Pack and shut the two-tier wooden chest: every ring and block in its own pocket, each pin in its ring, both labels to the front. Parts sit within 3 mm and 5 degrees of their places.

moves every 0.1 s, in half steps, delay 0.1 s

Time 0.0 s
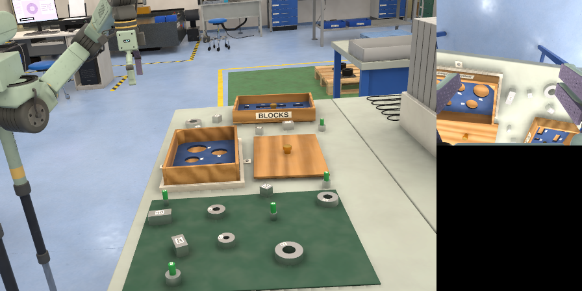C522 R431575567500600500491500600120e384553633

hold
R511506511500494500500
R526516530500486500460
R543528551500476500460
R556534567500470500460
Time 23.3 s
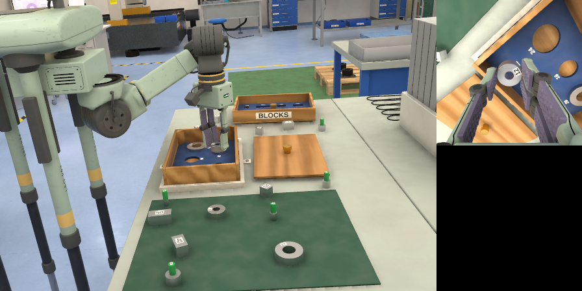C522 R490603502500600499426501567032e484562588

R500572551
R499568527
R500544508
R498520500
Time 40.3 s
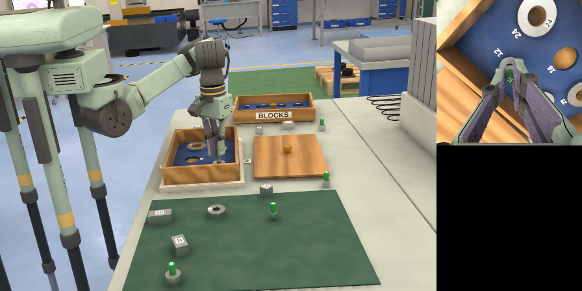C522 R490613512500600500426500567009e477567600

R500512500
R500514500
R500516500
R500516500
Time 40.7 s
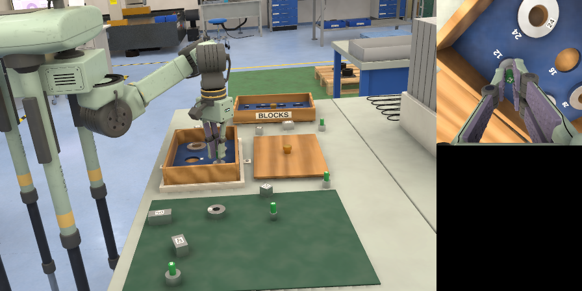C522 R490615512499600500426499567009e477569600

hold
hold
hold
R500500500500500500508
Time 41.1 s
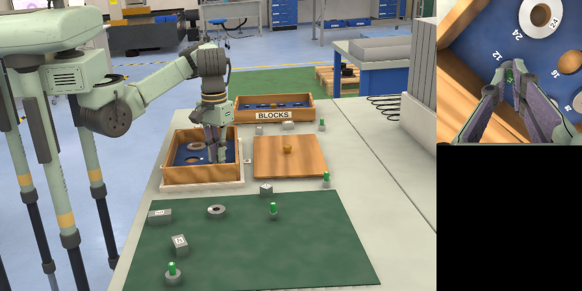C522 R490617512499600500426499567009e478570600

hold
hold
hold
hold
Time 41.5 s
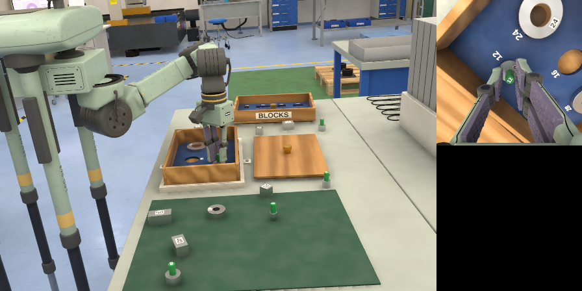C522 R490617512499600500426499567017e478570600

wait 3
R504470497
R513440493500500500509
R541430480
R567440466
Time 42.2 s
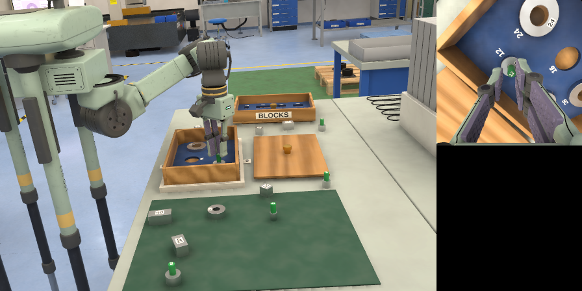C522 R491611511499600500426499567017e478567599

R585470455
R596494450
R600510450500500498500
R604514447
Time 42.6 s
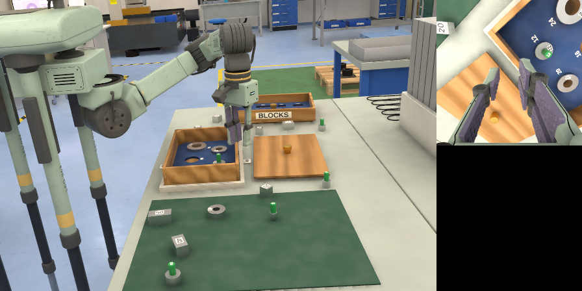C522 R508603502498600500426499567026e485563587

R602516447
R602514447
R604514447499500496500
R600516450
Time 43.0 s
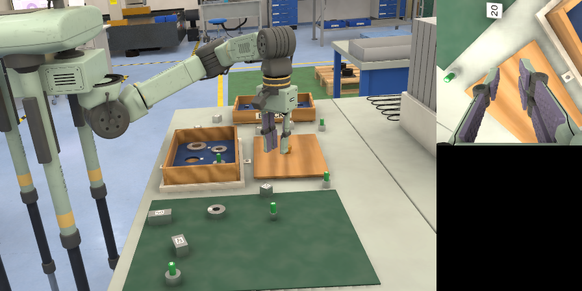C522 R530606491498600500426499567026e493565571

R596516450
R587516456
R561518469
R531522484
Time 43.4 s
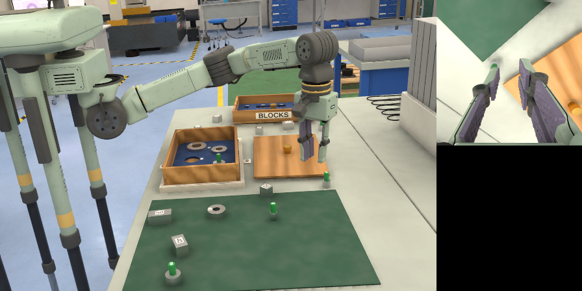C522 R550609481499600500426499567026e499568552

R513516493
hold
hold
hold
